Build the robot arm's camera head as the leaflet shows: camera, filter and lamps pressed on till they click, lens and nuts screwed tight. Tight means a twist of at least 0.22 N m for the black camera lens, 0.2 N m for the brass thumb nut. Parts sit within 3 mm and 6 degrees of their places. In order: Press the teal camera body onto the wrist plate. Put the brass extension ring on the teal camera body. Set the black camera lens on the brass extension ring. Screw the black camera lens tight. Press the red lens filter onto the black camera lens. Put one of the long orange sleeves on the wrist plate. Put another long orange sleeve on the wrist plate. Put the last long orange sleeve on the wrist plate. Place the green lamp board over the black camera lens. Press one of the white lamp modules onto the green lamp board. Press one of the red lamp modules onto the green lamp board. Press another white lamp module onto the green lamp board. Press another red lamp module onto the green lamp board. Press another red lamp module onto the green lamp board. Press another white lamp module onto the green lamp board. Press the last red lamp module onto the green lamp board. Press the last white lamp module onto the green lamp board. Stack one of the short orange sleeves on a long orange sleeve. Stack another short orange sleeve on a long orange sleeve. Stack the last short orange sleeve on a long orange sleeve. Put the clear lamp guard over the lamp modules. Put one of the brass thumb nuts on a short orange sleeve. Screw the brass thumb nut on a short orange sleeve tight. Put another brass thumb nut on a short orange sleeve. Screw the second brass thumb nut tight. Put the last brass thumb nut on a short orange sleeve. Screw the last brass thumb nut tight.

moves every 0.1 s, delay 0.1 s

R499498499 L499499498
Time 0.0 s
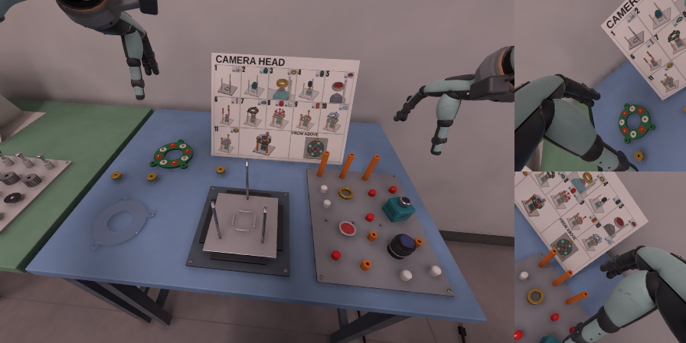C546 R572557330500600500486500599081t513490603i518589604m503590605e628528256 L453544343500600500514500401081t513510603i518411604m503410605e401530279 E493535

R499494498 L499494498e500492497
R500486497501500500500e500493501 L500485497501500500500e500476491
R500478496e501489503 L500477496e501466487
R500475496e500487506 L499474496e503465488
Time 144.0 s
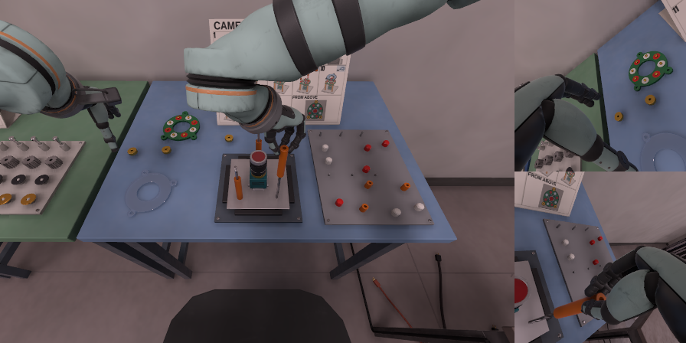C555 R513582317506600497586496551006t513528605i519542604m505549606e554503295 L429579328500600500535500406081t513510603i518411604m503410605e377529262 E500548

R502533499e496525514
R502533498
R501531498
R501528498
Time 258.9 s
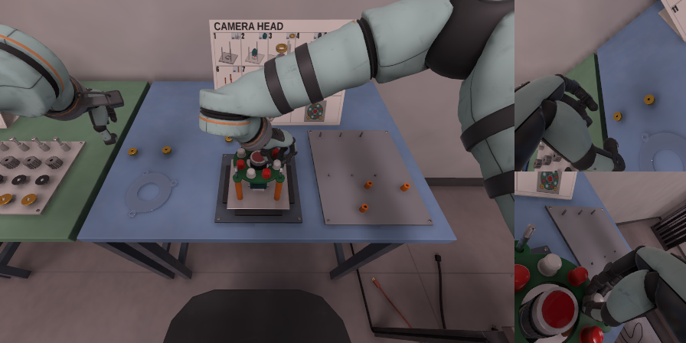C555 R512600325502600500594498534009t512527604i520545605m505552605e554524306 L430580328501600500535500406025t513487591i513434591m505464563e377529263 E500548

Rt500498500i500503500m500502500
Rt500498500i500503500m500503500
R501499498t500494500i500508500m500506500
Ri500510500m500504500
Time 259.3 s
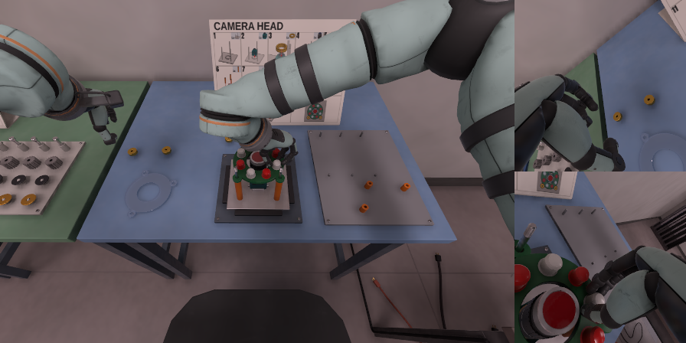C555 R512600325502600500594498534015t512524604i520548605m505555605e554525306 L430580328501600500535500406025t513487591i513434591m505464563e377529262 E500548

Rt501497500
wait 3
Ri500501501m500500501
hold
hold
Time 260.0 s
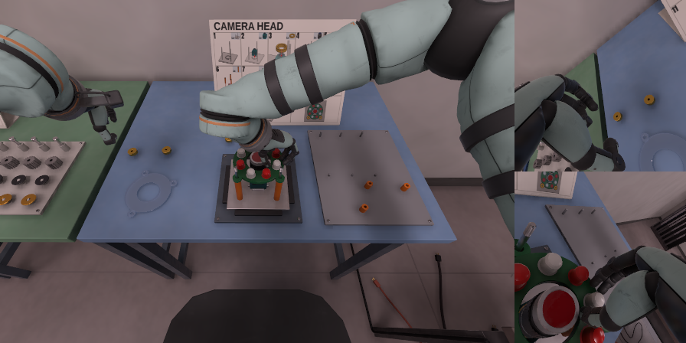C555 R512600325502600500594498534026t513520604i520558606m505559606e553525306 L430580328501600500535500406025t513487591i513434591m505464563e377529262 E500548

hold
R501488499
R504478498
R518476494e519484495
R532479490500501501500t500498501i500502500m500502500e533487495
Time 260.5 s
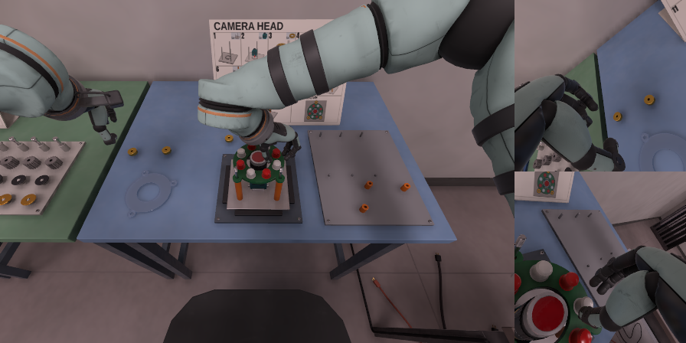C555 R513595325502600500594498534026t513520604i520558606m505558606e555521304 L430580328501600500535500406025t513487591i513434591m505464563e377529262 E500548

R542488488500502501500e540490494
R547500487500502501500t500498500e543498494
R545512487
R542521488500502500500
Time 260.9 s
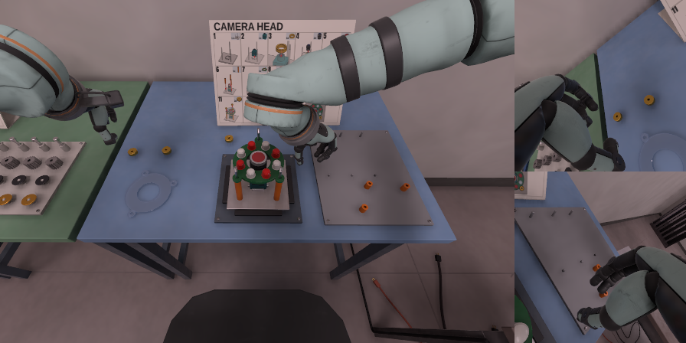C555 R531592320500600501595500532029t512518605i520560606m505560606e572517302 L430580328501600500535500406025t513487591i513434591m505464563e376529262 E500548

R540525488
R539526488499502499500
R538527488
R539528488500502500500
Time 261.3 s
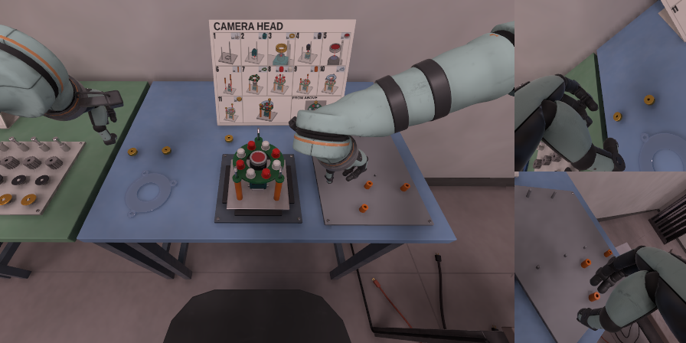C555 R548604315500600500596500530030t512518604i520560606m505560606e587523300 L430580328501600500535500406025t513487591i513434591m505464563e376529262 E500548

R539527488
R537525489500502499500
R530521491
R521515493
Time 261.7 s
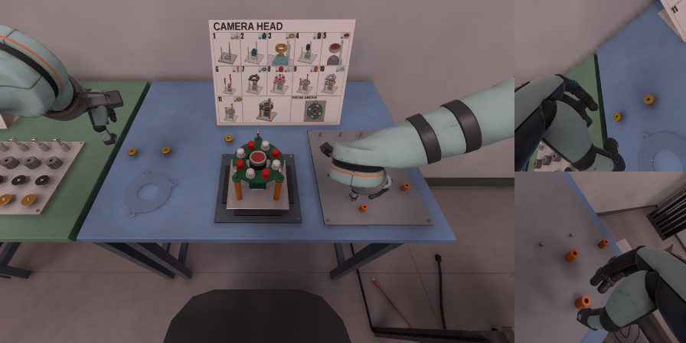C555 R564616311500600500596500527030t512518604i520560606m505560606e599529296 L429580328501600500535500406025t513487591i513434591m505464563e376529262 E500548

R511507496
hold
hold
hold
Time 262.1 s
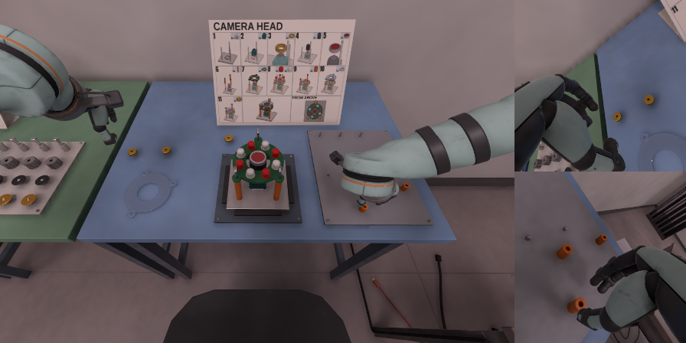C555 R568619310501600500596499527030t512518604i520560606m505560606e603531294 L429580328500600500535500406025t513487591i513434591m505464563e376529262 E500548

hold
hold
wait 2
R499506500500500501500
R499512500
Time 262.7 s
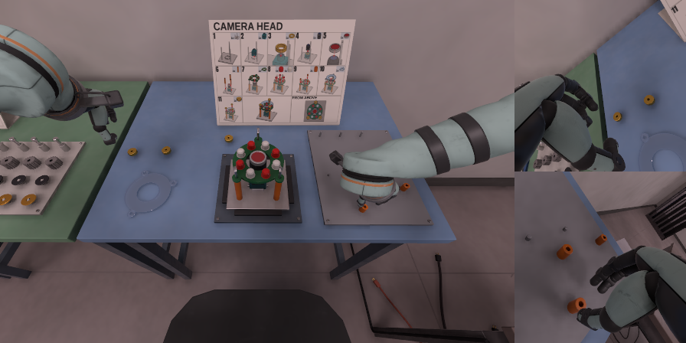C555 R568620310500600500596499527030t512518604i520560606m505560606e603531294 L430580328500600500535500406025t513487591i513434591m505464563e376529262 E500548

R500513500
R500511499
R500505499
hold
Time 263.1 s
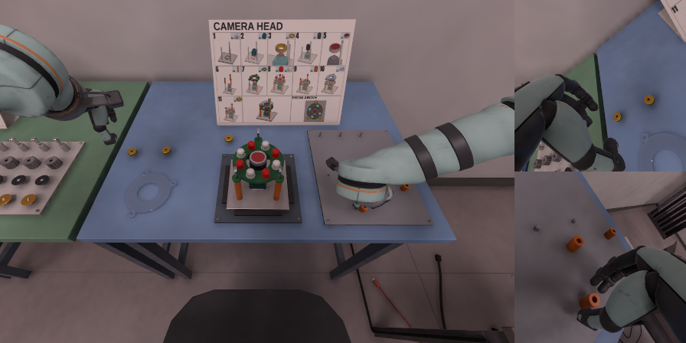C555 R568625310500600500596500527030t512518604i520560606m505560606e602536296 L430580328500600500535500406025t513487591i513434591m505464563e376529262 E500548

hold
Rt500505500i500493499m500494499
hold
Rt500505500i500494500m500494500
Rt500504500i500496500m500495500
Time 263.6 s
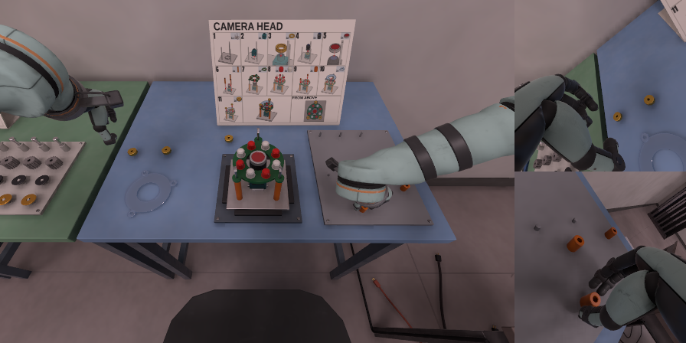C555 R568625310500600500596500527021t513522604i520555605m505555605e602536296 L430580328500600500535500406025t513487591i513434591m505464563e376529262 E500548

Rt500504500i500496500m500496500
Rt500504500i500495500m500495500
Rt500504500i500495500m500495500
Rt500501500i500495500m500499500
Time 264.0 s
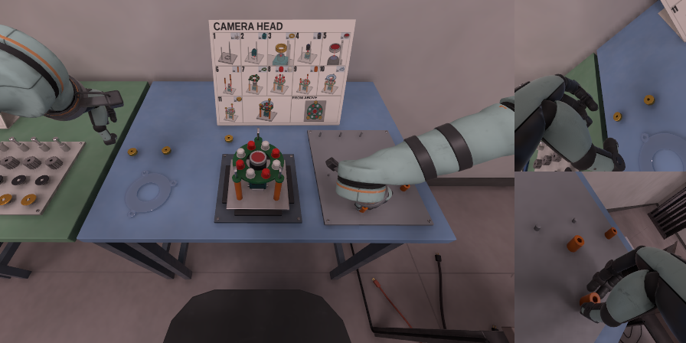C555 R568625310500600500596500527012t513525605i520550605m505551605e602536296 L430580328500600500535500406025t513487591i513434591m505464563e376529262 E500548

Rt500499500i500495500m500501500
hold
Rt500506499i500499499m500496499
Rt501510497i499498498m500494498
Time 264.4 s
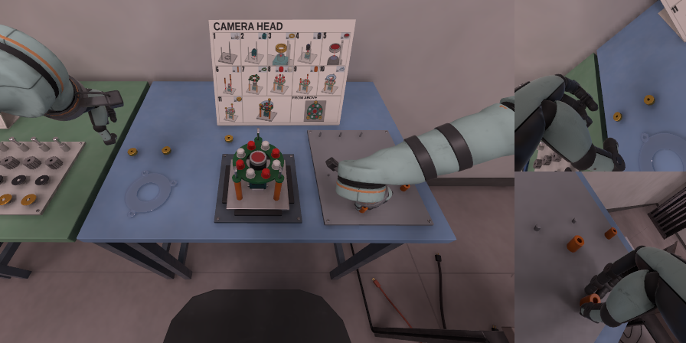C555 R568625310500600500596500527011t513525605i520545606m505551606e602536296 L430580328500600500535500406025t513487591i513434591m505464563e376529262 E500548

Rt500507499i500500499m500496499
Ri500499500m500496499
Ri500498500m499495498
Rt500507498i499497499
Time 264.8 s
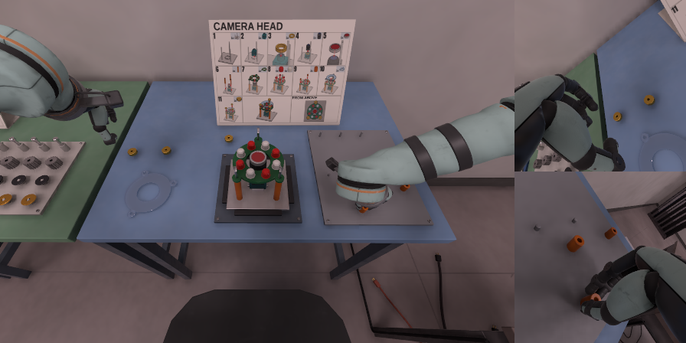C555 R568625310500600500596500527008t513527605i520545605m506550606e602536296 L430580328500600500535500406025t513487591i513434591m505464563e376529262 E500548

Rm499494498
R501494499e503499498
R501485499t500507498i500499500e505494495
R498472500
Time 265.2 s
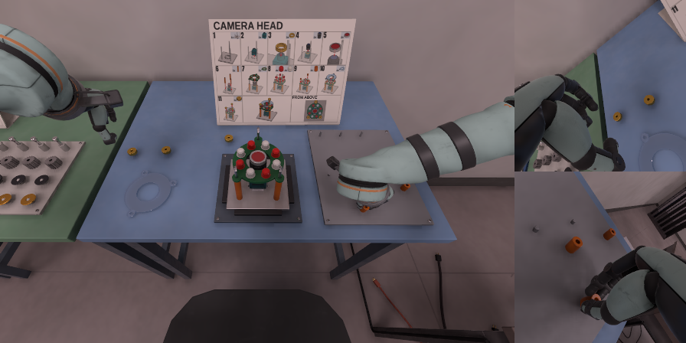C555 R568623310500600500596500527007t513528604i519544604m505550606e602535295 L430580328500600500535500406025t513487591i513434591m505464563e376529262 E500548

R495459502
R484459508t499507498m500493497
R469468516t499508497m500493496
R458477522500499500500t499509497i499498499m500492496
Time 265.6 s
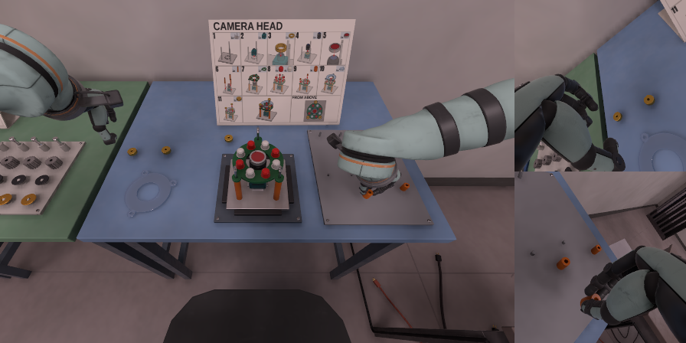C555 R563608313500600501596500527007t513528604i520544605m505550606e602526293 L429580328500600500535500406025t513487591i513434591m505464563e376529263 E500548

R454480524500498500500t499510497
R454481524500498500500
R455481524
R456481523501498501500
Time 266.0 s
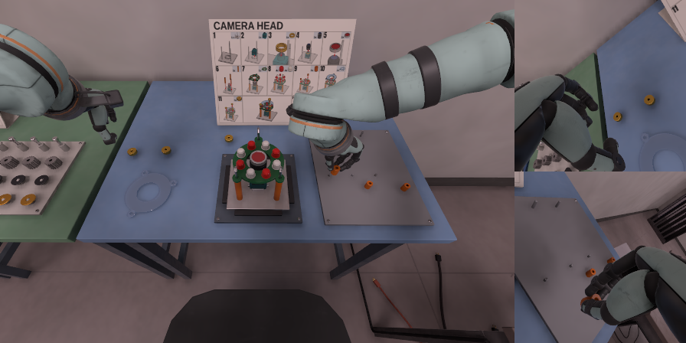C555 R543600323500600500596500529006t513528604i519544604m505550606e585522300 L430580328500600500535500406025t513487591i513434591m505464563e377529262 E500548

R455481523
R455482524500498501500
R456482524
R456481524501498500500e457503502
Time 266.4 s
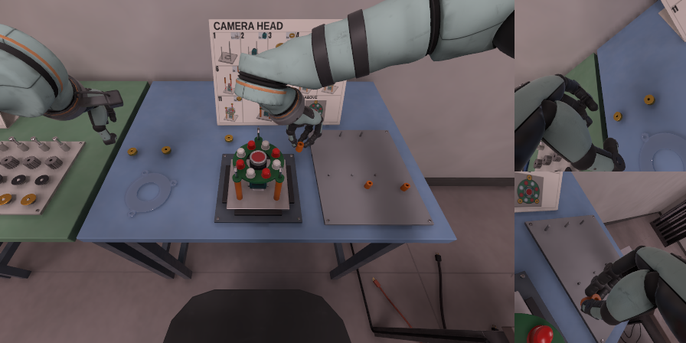C555 R522592334500600499595500531006t513528604i519544604m505550606e566519304 L430580328500600500535500406025t513487591i513434591m505464563e376529262 E500548

R456481524e454504499
R462487521501499501500t498510497
R473496515
R486502508
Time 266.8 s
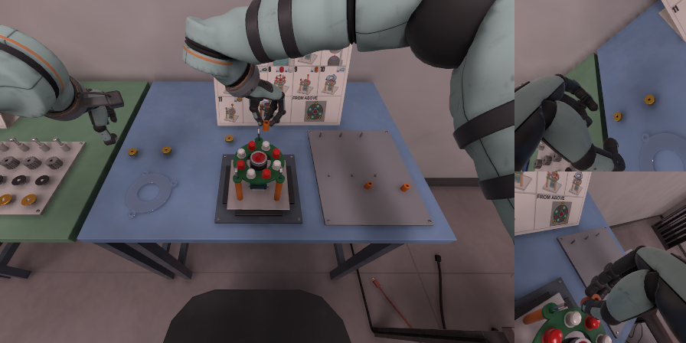C555 R504586344500600499595500533006t513528604i519544604m505550606e546520303 L430580328500600500535500406025t513487591i513434591m505464563e377529262 E500548

R496502503
R501500501501499500500
R502499500501499500500
hold
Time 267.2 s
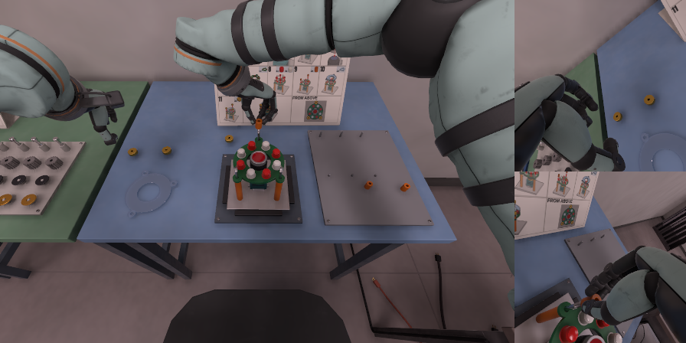C555 R501587346500600500594500533006t513528604i519544604m505550606e541522303 L430580328500600500535500406025t513487591i513434591m505464563e377529262 E500548

R501499499t498510497i500499500m500492496
R502500501499500499500
R502502502
R502504501499500499500
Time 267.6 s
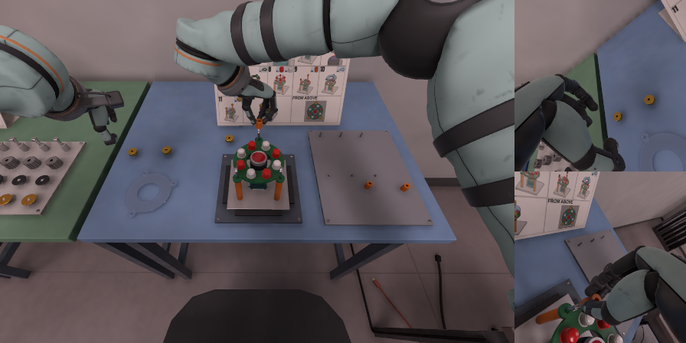C555 R502588346501600499594500534006t512528604i519544605m505550606e541523303 L430580328501600500535500406025t513487591i513434591m505464563e377529262 E500548

R502504499
R501504498
R501503499
hold
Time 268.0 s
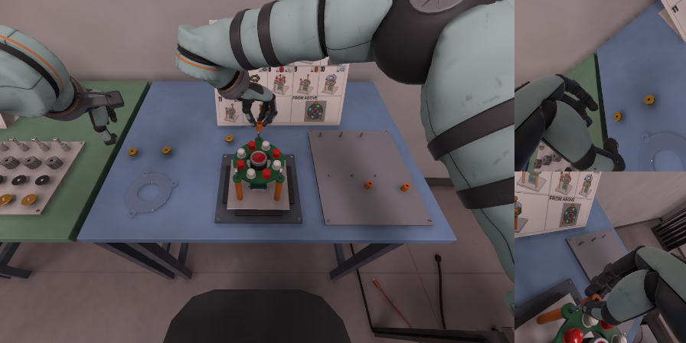C555 R501590347502600498594499534006t512528604i519543605m505550606e540524303 L430580328501600500535500406025t513487591i513434591m505464563e377529262 E500548

hold
hold
hold
hold
R503498498
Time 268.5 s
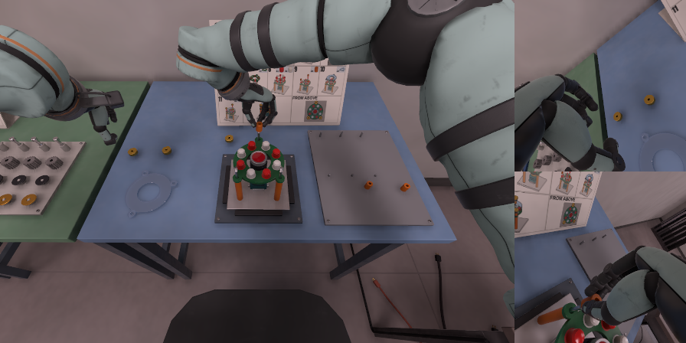C555 R502590347502600498594499534006t512528604i519543605m505550606e540525303 L430580328501600500535500406025t513487591i513434591m505464563e377529262 E500548

hold
Rt500510497i500500499
hold
hold
